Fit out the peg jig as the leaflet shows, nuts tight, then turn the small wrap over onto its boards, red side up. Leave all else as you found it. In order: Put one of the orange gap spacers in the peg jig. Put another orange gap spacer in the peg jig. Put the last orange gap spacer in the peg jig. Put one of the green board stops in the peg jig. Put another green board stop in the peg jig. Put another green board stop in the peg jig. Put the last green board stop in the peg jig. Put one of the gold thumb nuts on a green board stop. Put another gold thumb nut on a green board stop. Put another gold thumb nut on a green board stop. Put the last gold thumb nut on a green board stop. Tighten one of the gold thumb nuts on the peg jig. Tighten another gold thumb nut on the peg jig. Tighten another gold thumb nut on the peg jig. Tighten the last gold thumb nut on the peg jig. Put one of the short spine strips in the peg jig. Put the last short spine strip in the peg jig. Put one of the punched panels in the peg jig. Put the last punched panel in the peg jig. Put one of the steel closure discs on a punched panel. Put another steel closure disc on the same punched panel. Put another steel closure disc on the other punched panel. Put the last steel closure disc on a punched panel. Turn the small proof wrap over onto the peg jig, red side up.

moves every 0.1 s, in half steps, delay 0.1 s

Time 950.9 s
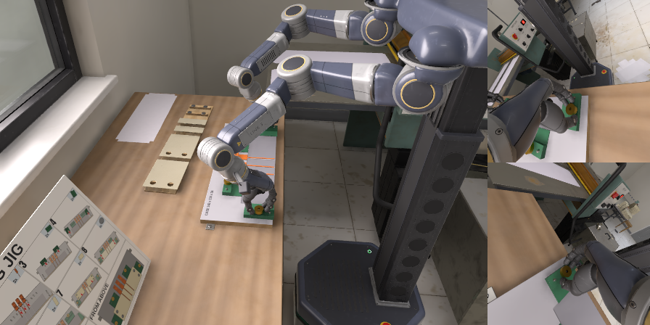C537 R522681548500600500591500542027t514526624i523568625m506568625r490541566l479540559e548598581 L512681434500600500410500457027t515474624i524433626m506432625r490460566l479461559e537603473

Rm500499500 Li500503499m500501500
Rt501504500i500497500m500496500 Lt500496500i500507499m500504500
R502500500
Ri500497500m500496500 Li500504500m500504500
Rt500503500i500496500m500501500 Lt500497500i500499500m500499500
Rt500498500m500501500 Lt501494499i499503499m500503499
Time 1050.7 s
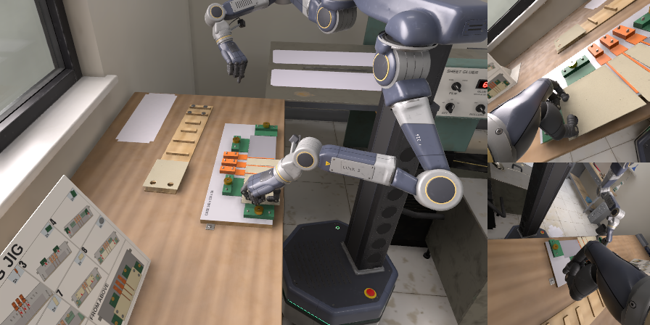C537 R496648570500600500564500423000t521544581i518548625m506544575r491540567l477539560e540582627 L514688449501599510600500492019t516477607i517431608m506455563r490457556l478458551e611641408

L502502506502500500500e495496494
L502504504
L502504502504500500500
L500504500506500500500
hold
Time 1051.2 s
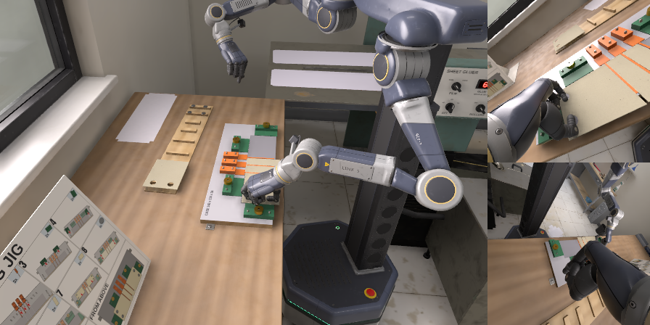C537 R496648570500600500564500423000t521544581i518548625m506544575r491540567l477539560e540582627 L514689450501599513600500491019t516477607i517431608m506455563r490457556l478458551e610640406

L498502500
hold
hold
Lt500494497i501507498
L502502498500500500500t500496498i501505499m500501502r500501501l501500502
Lm500501503r500501502l501501503
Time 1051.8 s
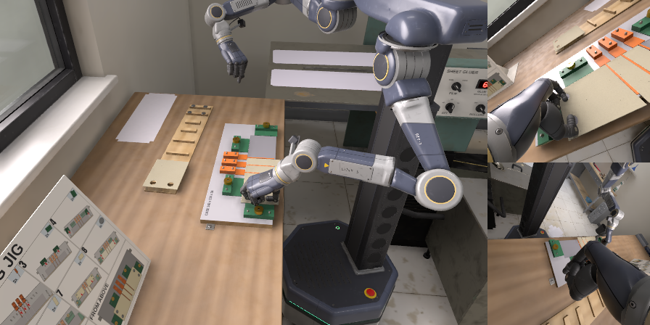C537 R496648570500600500564500423000t521544581i518548625m506544575r491540567l477539560e540582627 L513689450501599514600500491019t516477607i517431608m506455563r490457556l478458551e610640406

Lm500501504r500502503
hold
Lt500497498i501504499
Lt500499500i500501500m500500499r500499499
Lt500501500i500499500m500500498r500499499l500500499
Lt499503500i499498500
